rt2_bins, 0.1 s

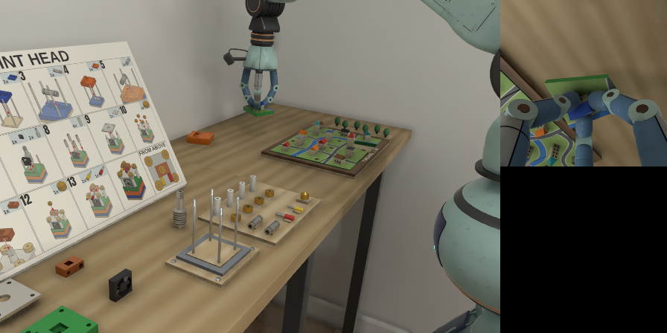R 576 -205 96, 0 0 -100, 43 -90 0, 13, tips 0 -13 146, 12 7 145, -14 9 146. Base. Camera 10 850 380, 45 -82 -36, -86 -50 7

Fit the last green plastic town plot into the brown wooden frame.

0 107 121 129 128 128 135 254 128 128 128 128 128 128 128 128 128 128 128 128
